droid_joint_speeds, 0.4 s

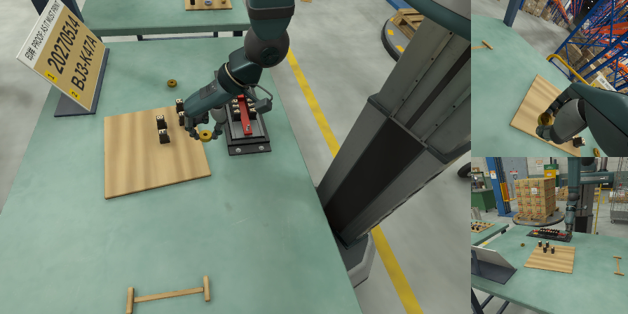R joints 24 63 121 -41 1, 474 -167 110, 1 0 -100, 91 -41 1, 14, tips 16 26 124, 15 65 126, 6 44 63. Torso joints 930. Base. Camera 617 200 555, -32 -51 -80, -88 48 4

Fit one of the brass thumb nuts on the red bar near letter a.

[0.38, 0.06, 0.49, -0.56, 0.00, 1.00, 0.000, 0.000, 0.000, 0.000, 0.000, 0.000, 0.000, 0.000, 0.000, 0.000, 0.000, 0.000, 0.000]
